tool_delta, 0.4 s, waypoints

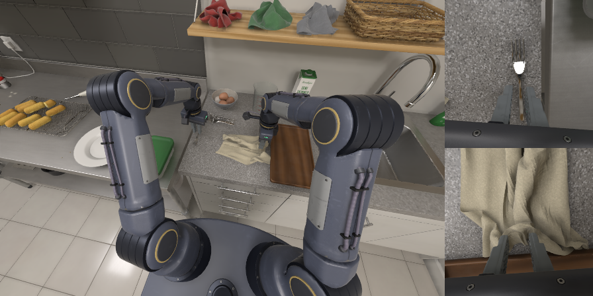R 177 576 448, 0 100 0, 19 0 98, 27. L -123 591 538, 0 100 0, -94 0 33, 17. Base. Head 11 54. Camera 635, 0 81 59, 100 0 0

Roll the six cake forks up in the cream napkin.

R497491500 L510480498500500552503 B500500500
